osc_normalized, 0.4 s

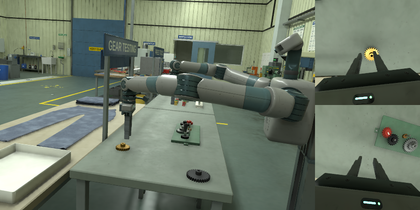R 717 -324 156, 0 0 -100, -25 97 0, 44. L 785 258 69, 0 -1 -100, -25 97 0, 44. Base. Camera 285 1348 471, 30 -93 -20, -94 -32 7

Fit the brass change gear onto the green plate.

[0.000, 0.000, 0.000, 0.000, 0.000, 0.000, 0.31, 0.040, 0.070, -0.022, 0.000, 0.000, 0.000, 0.32, 0.000, 0.000, 0.000]
